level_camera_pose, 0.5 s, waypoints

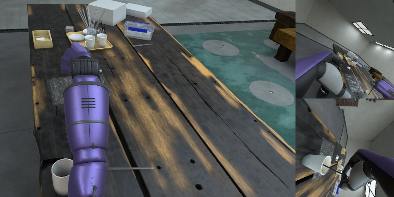R -197 602 1010, 36 51 78, -89 -5 45, 0, tips 29 70 196, 32 92 198, 11 78 110, -18 75 98, -39 74 89. L -676 498 746, 85 31 42, 43 5 -90, 168, tips 26 18 216, 37 -182 218, 7 -183 219, -22 -184 213, -49 -181 180. Camera 803, 6 59 81, 99 -11 0
R451650503536551578411495545000t500500500i500500500m500500500r500500500l500500500 L331625437585531542543505410168t500500500i500500500m500500500r500500500l500500500

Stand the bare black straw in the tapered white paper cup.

R450660501536552578411494545000t501507496i501492496r500501499l501500500
